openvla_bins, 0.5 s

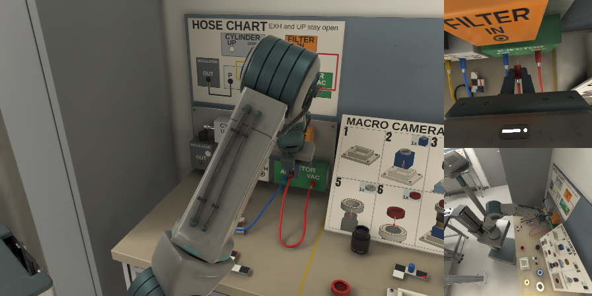R 193 66 1077, 17 62 77, 92 19 -36, 13. Base. Camera 1490, -4 -90 -43

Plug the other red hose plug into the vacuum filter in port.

119 88 116 127 130 118 0 128 128 128
